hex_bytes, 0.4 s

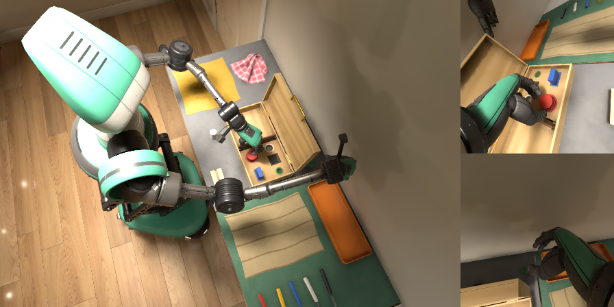R 387 1006 391, -12 82 56, 97 22 -11, 38, tips 15 20 124, 24 73 125, 7 74 125, -10 40 66, -22 39 60. L 86 1131 480, 0 100 -3, -89 2 45, 34, tips 15 -22 125, 23 -71 125, 6 -70 126, -10 -40 66, -22 -39 59. Base. Camera 1230, 0 93 38, 100 0 0

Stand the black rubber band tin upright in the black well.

8008008008008008009A08008008008008008008008008008008008008008008007459C178F84084E467BEE8017ED7FB80080D80180082B7F4800800800800800800800800800
